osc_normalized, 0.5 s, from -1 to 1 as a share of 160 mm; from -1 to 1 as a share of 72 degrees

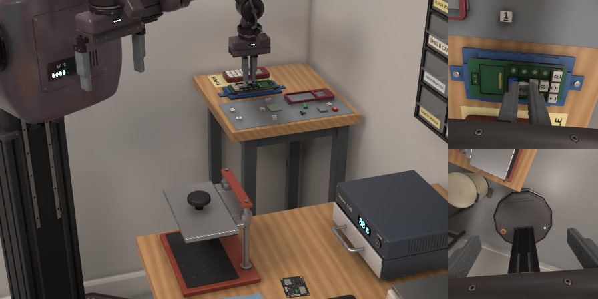R 306 -29 357, 0 0 -100, 0 -100 0, 110. L -12 677 46, 0 0 -100, -47 -88 0, 11. Base. Camera 1346 -782 880, -62 62 -47, 71 70 -1

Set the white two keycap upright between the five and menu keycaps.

[0.000, 0.000, 0.000, 0.000, 0.000, 0.000, -1.00, 0.004, 0.000, -0.048, 0.000, 0.000, 0.000, 0.85, 0.000, 0.000, 0.000]
